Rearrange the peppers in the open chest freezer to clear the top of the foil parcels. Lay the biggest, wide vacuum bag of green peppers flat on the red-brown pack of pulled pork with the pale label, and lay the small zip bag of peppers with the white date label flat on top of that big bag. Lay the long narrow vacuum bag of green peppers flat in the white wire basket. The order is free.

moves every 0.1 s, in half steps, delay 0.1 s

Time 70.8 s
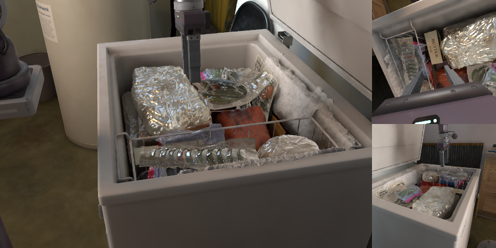C532 R500597454503599484482516597064e446495466

hold
hold
R500500500
hold
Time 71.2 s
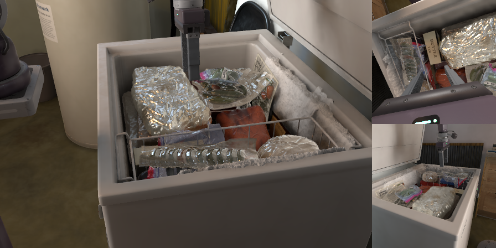C532 R500597455503599485482516597064e446495466

hold
hold
hold
hold
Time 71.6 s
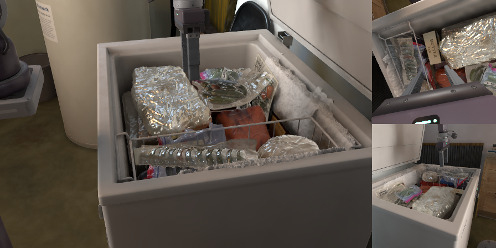C532 R500597455503599485482516597064e446495466

hold
hold
hold
hold
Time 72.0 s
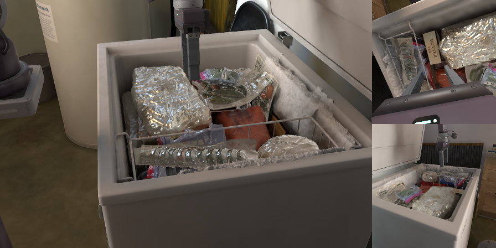C532 R500597455503599485482516597064e446495466

hold
hold
hold
hold
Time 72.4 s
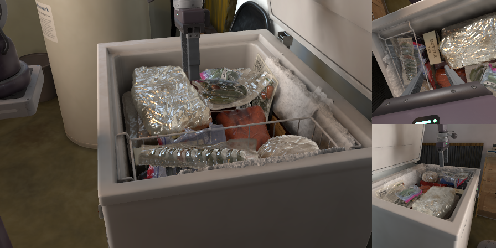C532 R500597455503599485482516597064e446495466

done
